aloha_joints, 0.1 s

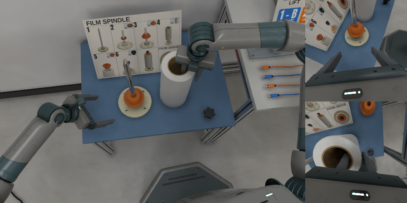R joints 104 23 -93 103 -77 89 -75, 559 -46 238, 0 0 -100, -42 -91 0, 44. L joints 76 78 -85 118 101 -53 -32, 529 326 119, 24 -52 -82, -91 -42 0, 121. Torso joints 505. Camera 180 165 1096, 33 -5 -94, -19 -98 -1
[1.327, 1.358, -1.483, 2.061, 1.759, -0.919, -0.552, 0.95, 1.808, 0.393, -1.622, 1.800, -1.350, 1.559, -1.304, 0.34, 0.505]

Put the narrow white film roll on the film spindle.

[1.326, 1.358, -1.483, 2.061, 1.759, -0.919, -0.553, 0.95, 1.808, 0.392, -1.623, 1.799, -1.349, 1.560, -1.303, 0.08, 0.505]
